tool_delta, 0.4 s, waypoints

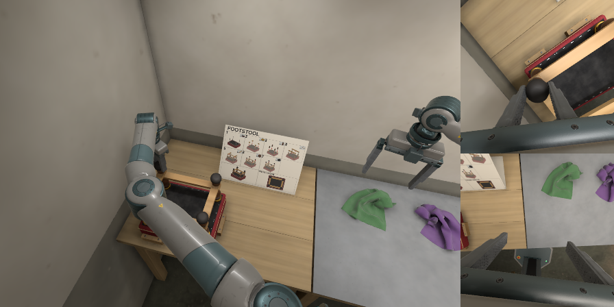R 517 660 472, 0 100 0, 91 0 -42, 128. L -290 922 700, 0 100 0, 76 0 -65, 47. Base. Camera 1176, 2 76 64, 100 -3 0

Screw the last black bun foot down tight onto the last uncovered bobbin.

R500500500 L499500501500500609490 B500500500
